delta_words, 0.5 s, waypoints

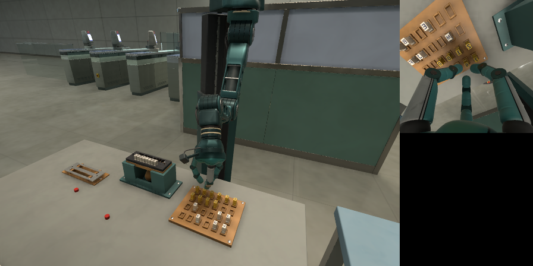R 27 416 506, -6 100 3, -10 -4 99, 19, tips 0 -18 153, 16 9 153, -15 9 152. Base. Camera 486, 1 43 90, 100 -2 0

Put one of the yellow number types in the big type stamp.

R left 1 down 29 tipaway 0 close 1t500500500i500500500m500500500 B500500500
